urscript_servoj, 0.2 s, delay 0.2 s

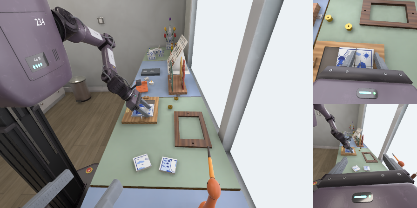R joints 21 106 -73 112 40 63 -119, 364 -302 249, 33 94 -7, 91 -30 29, 110. L joints 27 67 -85 130 22 -64 -114, 398 198 36, 65 6 -76, 0 -100 -7, 58. Torso joints 707. Base. Camera 494 -423 482, -6 84 -54, 100 5 -4
servoj([0.3579, 1.8574, -1.2795, 1.9551, 0.7065, 1.0948, -2.0849]) # right
rq_move(0) # right
servoj([0.4703, 1.1637, -1.4794, 2.2674, 0.3811, -1.1257, -1.9922]) # left
rq_move(120) # left
set_torso([0.707])
set_base([0.000, 0.000, 0.0000])

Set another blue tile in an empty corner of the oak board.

servoj([0.4689, 1.1694, -1.4674, 2.2785, 0.3641, -1.1330, -1.9819]) # left
rq_move(91) # left
